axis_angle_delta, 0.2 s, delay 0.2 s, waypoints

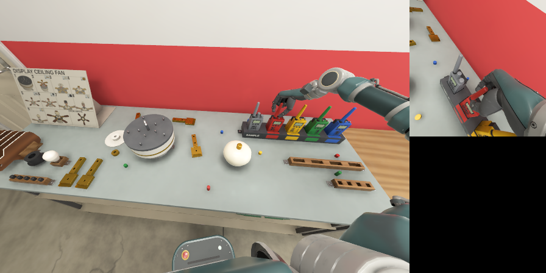R 560 -429 961, -4 15 -99, 96 28 0, 13, tips 15 27 124, 15 67 125, 6 43 73, -10 40 66, -22 39 60. Base. Head -9 50. Camera 128 -18 1377, 63 -10 -77, -16 -99 0

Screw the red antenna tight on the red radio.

position: 0.0 0.0 -0.5; rotation: 0.00 0.00 1.00 22.5; thumb: 0.0 0.0 0.0; index: 0.0 0.0 0.0; middle: 0.0 0.1 0.1; ring: 0.0 0.1 -0.1; little: 0.1 0.1 0.0
base: 0.0 0.0 0.0
